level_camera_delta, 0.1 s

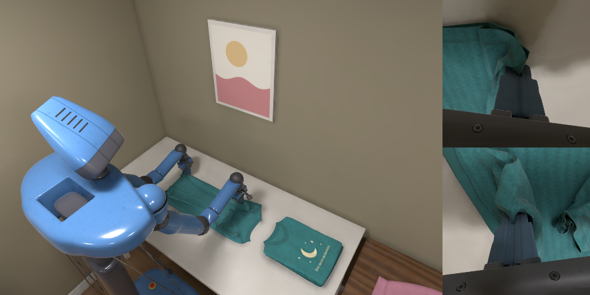R 6 1419 1190, 7 99 11, -61 13 -78, 4. L -341 1446 1493, 7 99 7, 72 -10 69, 4. Base. Camera 2286, -5 64 77, 100 8 0

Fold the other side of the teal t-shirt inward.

R513490516506514498496 L506497508503484496496
